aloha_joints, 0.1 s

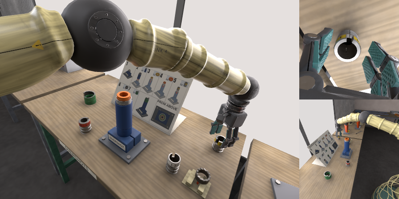R joints 109 38 -34 41 22 -66 6, 725 -930 73, 0 0 -100, 87 49 0, 65. Torso joints 622. Camera 209 -712 520, 83 16 -53, 23 -97 7
[1.903, 0.667, -0.587, 0.717, 0.391, -1.158, 0.101, 0.58, 0.622]

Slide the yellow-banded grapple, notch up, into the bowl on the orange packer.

[1.885, 0.676, -0.578, 0.695, 0.394, -1.165, 0.102, 0.29, 0.622]
